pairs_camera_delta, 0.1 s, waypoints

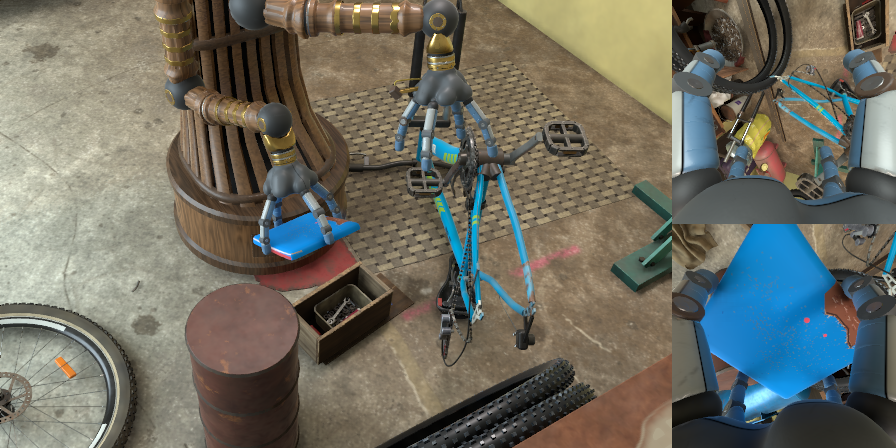R -82 19 1790, 21 93 31, 57 14 -81, 195, tips 0 -115 175, 107 0 179, 0 117 174, -104 0 180. L 245 -173 1643, 10 91 40, -88 -11 47, 195, tips 0 110 179, 110 0 179, 0 -110 179, -110 0 179. Camera 1846, 4 -69 -72

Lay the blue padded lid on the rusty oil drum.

R: position x=-33 y=+37 z=-60 rotation rx=+7.4 ry=-2.3 rz=+2.9 thumb thumb_x=+0 thumb_y=+31 thumb_z=+8 index index_x=-55 index_y=+0 index_z=+5 middle middle_x=+0 middle_y=-49 middle_z=+10 ring ring_x=+52 ring_y=+0 ring_z=+4 | L: position x=-1 y=+0 z=-1
